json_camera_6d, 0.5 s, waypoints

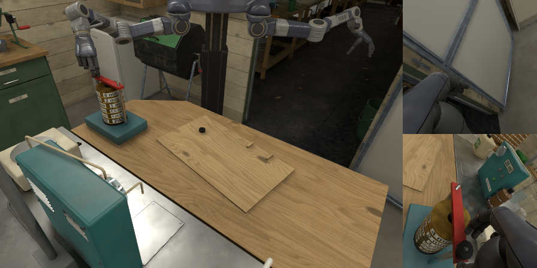R -446 -263 1076, -3 80 60, 39 57 -73, 46, tips 13 16 124, 23 76 125, 6 77 125, -10 40 66, -21 39 59. L 940 -478 1525, -2 80 61, -96 -19 22, 96, tips 15 12 123, 21 -106 124, 4 -106 125, -13 -107 122, -28 -104 102. Base. Camera 1593, 2 -79 -61
{"right": {"position": [-0.446, -0.263, 1.076], "rotation": [0.922, -0.213, 0.324, 0.387, 0.567, -0.727], "gripper": 0.046, "thumb": [0.013, 0.016, 0.124], "index": [0.023, 0.076, 0.125], "middle": [0.006, 0.077, 0.125], "ring": [-0.010, 0.040, 0.066], "little": [-0.021, 0.039, 0.059]}, "left": {"position": [0.940, -0.478, 1.525], "rotation": [-0.287, 0.576, -0.766, -0.958, -0.191, 0.215], "gripper": 0.096, "thumb": [0.015, 0.012, 0.123], "index": [0.021, -0.106, 0.124], "middle": [0.004, -0.106, 0.125], "ring": [-0.013, -0.107, 0.122], "little": [-0.028, -0.104, 0.102]}, "base": [0.000, 0.000, 0.000]}

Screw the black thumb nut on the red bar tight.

{"right": {"position": [-0.447, -0.266, 1.080], "rotation": [0.922, -0.214, 0.323, 0.386, 0.567, -0.727], "gripper": 0.036, "thumb": [0.015, 0.024, 0.124], "index": [0.023, 0.069, 0.125], "middle": [0.007, 0.069, 0.125], "ring": [-0.010, 0.041, 0.065], "little": [-0.021, 0.040, 0.059]}, "left": {"position": [0.940, -0.478, 1.526], "rotation": [-0.287, 0.576, -0.765, -0.958, -0.192, 0.215], "gripper": 0.096, "thumb": [0.015, 0.012, 0.123], "index": [0.021, -0.106, 0.124], "middle": [0.004, -0.106, 0.125], "ring": [-0.013, -0.107, 0.122], "little": [-0.028, -0.104, 0.102]}, "base": [0.000, 0.000, 0.000]}
